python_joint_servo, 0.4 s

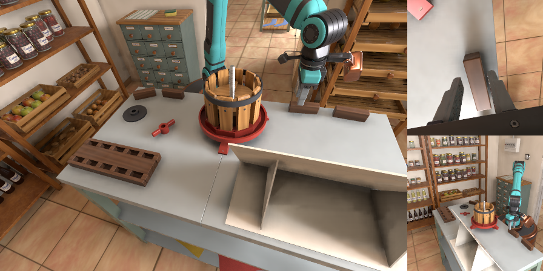R joints -21 6 104 0 70 -49, 658 227 60, 0 0 -100, -94 34 0, 35. Camera 1179 -123 508, -68 0 -74, 11 99 -10
arm.servo_j([-0.364, 0.101, 1.810, -0.005, 1.230, -0.854])
arm.gripper.move(0.035)

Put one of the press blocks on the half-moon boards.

arm.servo_j([-0.363, 0.102, 1.819, -0.005, 1.220, -0.856])
